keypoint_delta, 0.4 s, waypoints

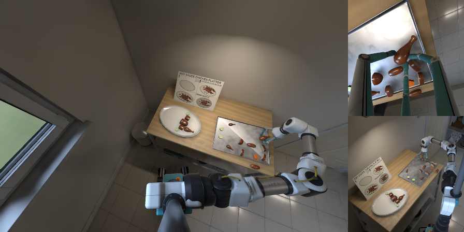R 744 972 312, 0 100 0, 32 0 -95, 31, tips 0 -40 200, 12 6 199, -11 7 199. Base. Camera 1037, -1 87 49, 100 1 0

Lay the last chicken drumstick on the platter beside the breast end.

R364477542513500489484500512t500507499i500496499m501494499 B500500500
